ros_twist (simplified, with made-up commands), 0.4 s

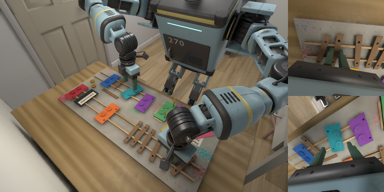R 436 -117 80, 0 0 -100, 27 96 0, 69. L 609 226 28, 0 0 -100, -15 -99 -1, 16. Base. Camera 833 277 561, -55 -43 -72, -60 80 -2

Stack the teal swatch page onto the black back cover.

right_twist: {linear: {x: 0.000, y: 0.000, z: 0.000}, angular: {x: 0.00, y: 0.00, z: 0.00}}
right_gripper: {position: 0.069}
left_twist: {linear: {x: -0.017, y: -0.010, z: 0.047}, angular: {x: 0.00, y: 0.00, z: 0.00}}
left_gripper: {position: 0.011}
cmd_vel: {linear: {x: 0.000, y: 0.000}, angular: {z: 0.000}}
